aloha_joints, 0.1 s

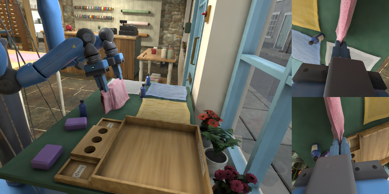R joints -40 7 117 -13 -110 -53, 426 16 906, 31 -1 -95, 95 -5 31, 8. L joints 0 -4 130 1 -108 -92, 436 210 906, 30 -2 -95, -95 5 -30, 4. Torso joints 663. Base. Camera 705 -648 1189, -12 91 -40, 99 16 6
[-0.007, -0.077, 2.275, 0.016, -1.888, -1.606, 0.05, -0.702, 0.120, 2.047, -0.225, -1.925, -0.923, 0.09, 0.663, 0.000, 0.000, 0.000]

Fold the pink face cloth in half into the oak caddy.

[-0.017, -0.065, 2.321, 0.015, -1.874, -1.594, 0.00, -0.706, 0.130, 2.091, -0.274, -1.919, -0.953, 0.08, 0.663, 0.000, 0.000, 0.000]
